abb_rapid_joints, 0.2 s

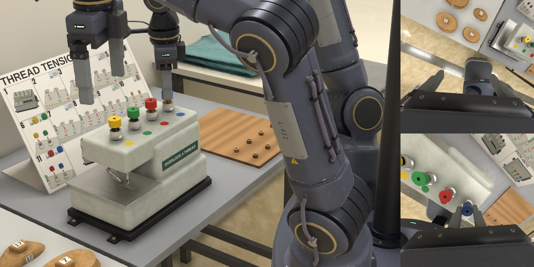R joints -35 24 -34 87 -7 74 -17, 475 -205 239, 0 0 -100, 38 -93 0, 26. L joints -16 14 4 62 -21 110 14, 424 222 430, 0 0 -100, 0 -100 0, 110. Torso joints 401. Base. Camera -12 1118 808, 27 -86 -43, -96 -28 -3
T_ROB_R: MoveAbsJ [-35.0,24.2,-34.0,86.9,-7.2,73.8,-16.8], vmax, fine, tool0;
T_ROB_R: g_MoveTo 25.5;
T_ROB_L: MoveAbsJ [-16.0,13.8,4.2,62.3,-21.1,109.8,14.0], vmax, fine, tool0;
T_ROB_L: g_MoveTo 110.0;
Set_torso [401.1];
Set_base [0.0,0.0,0.0];

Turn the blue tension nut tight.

T_ROB_R: MoveAbsJ [-40.2,25.6,-41.7,87.3,-3.5,73.0,8.2], vmax, fine, tool0;
T_ROB_R: g_MoveTo 15.7;
T_ROB_L: MoveAbsJ [-16.1,13.8,4.2,62.2,-21.1,109.9,14.0], vmax, fine, tool0;
